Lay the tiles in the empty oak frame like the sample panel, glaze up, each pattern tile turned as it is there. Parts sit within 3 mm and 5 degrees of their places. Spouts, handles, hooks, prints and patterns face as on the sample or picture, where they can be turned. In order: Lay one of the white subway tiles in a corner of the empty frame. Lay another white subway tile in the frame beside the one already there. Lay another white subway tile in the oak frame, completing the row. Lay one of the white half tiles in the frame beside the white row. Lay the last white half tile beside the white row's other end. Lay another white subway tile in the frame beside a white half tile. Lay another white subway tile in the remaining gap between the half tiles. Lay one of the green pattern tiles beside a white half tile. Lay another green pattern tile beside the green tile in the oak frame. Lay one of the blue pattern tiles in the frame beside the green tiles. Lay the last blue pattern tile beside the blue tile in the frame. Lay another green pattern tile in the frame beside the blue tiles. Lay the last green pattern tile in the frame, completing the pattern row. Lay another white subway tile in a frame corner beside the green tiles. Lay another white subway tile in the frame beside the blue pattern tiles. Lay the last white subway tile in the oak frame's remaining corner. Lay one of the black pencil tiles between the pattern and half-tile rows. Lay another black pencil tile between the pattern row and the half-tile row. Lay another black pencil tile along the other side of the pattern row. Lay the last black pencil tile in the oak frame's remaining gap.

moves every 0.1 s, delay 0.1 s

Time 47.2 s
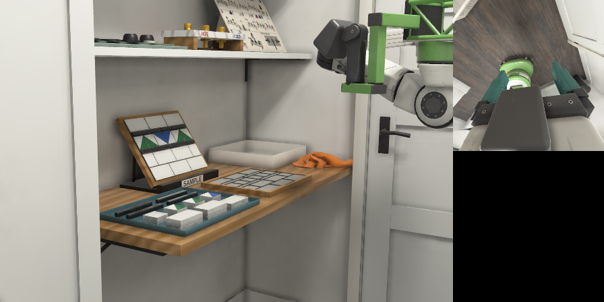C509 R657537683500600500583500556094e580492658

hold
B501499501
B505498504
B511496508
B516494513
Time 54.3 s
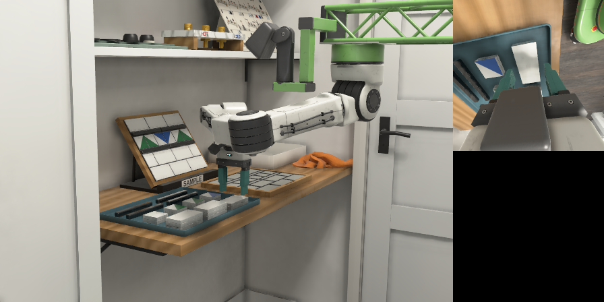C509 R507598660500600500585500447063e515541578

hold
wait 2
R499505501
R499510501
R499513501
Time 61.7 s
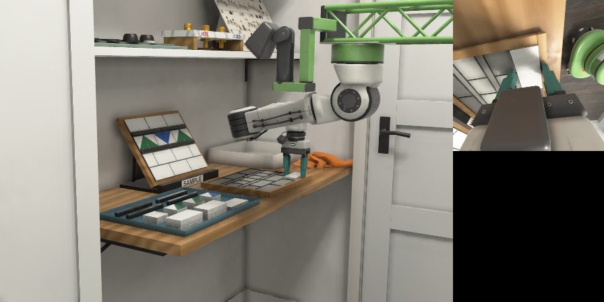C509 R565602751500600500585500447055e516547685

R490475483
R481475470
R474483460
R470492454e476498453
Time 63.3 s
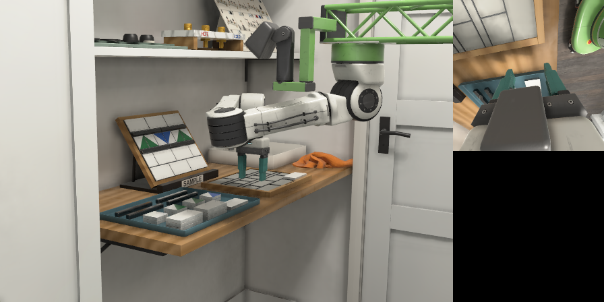C509 R521592682500600500585500447063e502542605

R470503454
R473507459
R479512468
R487516479
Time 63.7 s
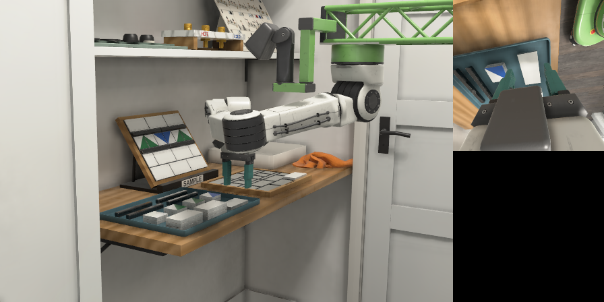C509 R509595664500600500585500447063e511541584

R494514490
R499509498
hold
R500501500
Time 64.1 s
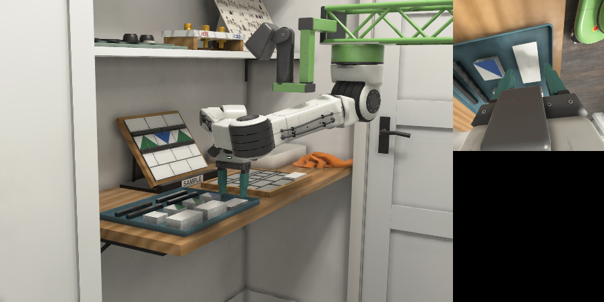C509 R507600661500600500585500447063e516544578

R500500500
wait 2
R500505500
R500510500
R500513500
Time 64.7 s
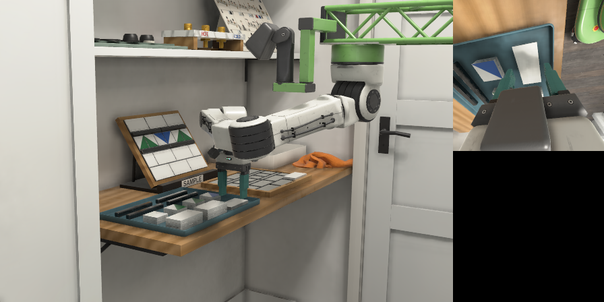C509 R507601661500600500585500447063e516545579

R500512500
R500509500
R500505500
R500502500
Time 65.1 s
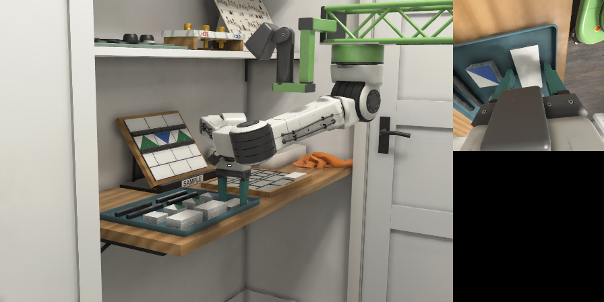C509 R507606661500600500585500447063e516548579

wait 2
R500500500500500500460
R500500500500500500460
R500500500500500500460
hold
R500499500500500500460
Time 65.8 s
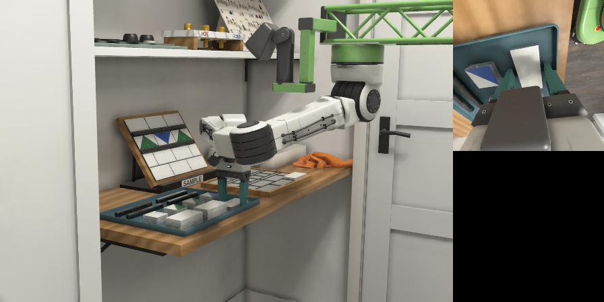C509 R507606661500600500585500447060e517548579

R501499500500500500460
R501499500500500500490
R500500500500500500490
R500496500500500500490
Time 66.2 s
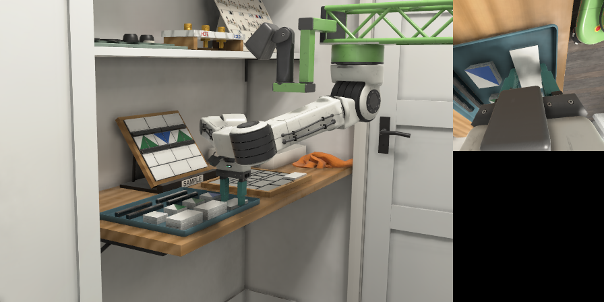C509 R507606661500600500585500447048e517548579

R500490500
R503481505
R508471513e488483511
R516470524500500501500
